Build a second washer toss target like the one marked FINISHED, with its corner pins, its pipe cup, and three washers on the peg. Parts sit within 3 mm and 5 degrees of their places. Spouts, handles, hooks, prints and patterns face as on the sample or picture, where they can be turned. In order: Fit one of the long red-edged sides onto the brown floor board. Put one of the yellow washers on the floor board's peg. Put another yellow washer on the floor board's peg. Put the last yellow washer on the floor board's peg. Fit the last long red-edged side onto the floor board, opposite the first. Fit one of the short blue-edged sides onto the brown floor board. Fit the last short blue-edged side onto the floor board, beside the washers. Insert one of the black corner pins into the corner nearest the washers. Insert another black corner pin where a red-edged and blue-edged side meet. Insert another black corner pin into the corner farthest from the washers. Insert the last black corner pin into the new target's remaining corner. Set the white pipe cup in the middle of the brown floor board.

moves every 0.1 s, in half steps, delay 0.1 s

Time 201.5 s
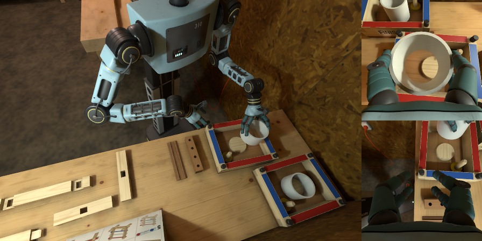C560 R533678358563575519528501404041t518472631i519528631m481529631r481472631e423645344 L596687345520572434404501472110t519562631i519436632m481439632r481560632e555660451

L455588483
L478572496
L493546502
L499524504
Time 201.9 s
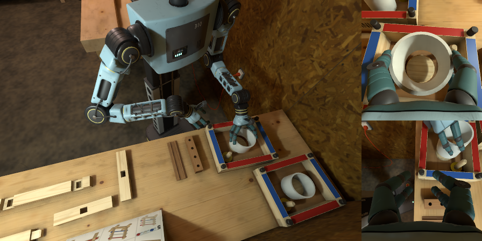C560 R533678357563575519528501404041t518472631i519528631m481529631r481472631e423645344 L589700341520572434404500472110t519562631i519436632m481439632r481560632e551660450

hold
hold
hold
hold
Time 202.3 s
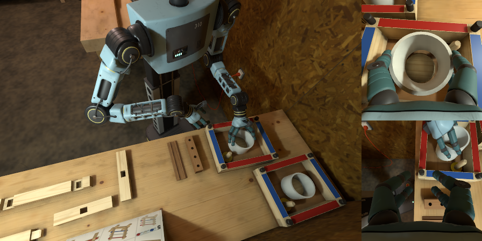C560 R534678358563575519528501404041t518472631i519528631m481529631r481472631e423645344 L589702341520572433404500472110t519562631i519436632m481439632r481560632e551660450

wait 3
L504502508
L507508511502500501500
L507516511
L504522508
L500524504
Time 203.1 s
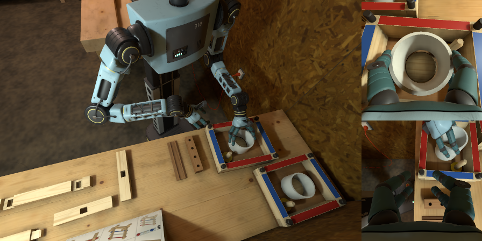C560 R533678358563575519528501404041t518472631i519528631m481529631r481472631e423645344 L590704343519573434404500472110t519562631i519436632m481439632r481560632e551660450

L499522502
hold
L499506502
hold
